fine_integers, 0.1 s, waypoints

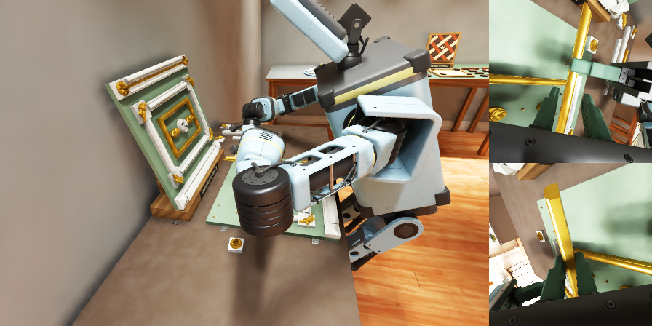R 427 19 126, 0 73 -68, 0 -68 -73, 15. L 381 54 157, 22 -67 -71, -1 -73 68, 32. Base. Camera 244 796 623, 20 -81 -54, -98 -21 -5
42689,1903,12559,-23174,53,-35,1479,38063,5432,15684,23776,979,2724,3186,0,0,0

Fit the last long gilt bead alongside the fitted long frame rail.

42690,1860,12540,-23182,40,-41,745,38527,4214,14445,23857,1113,2747,3186,-64,-35,2
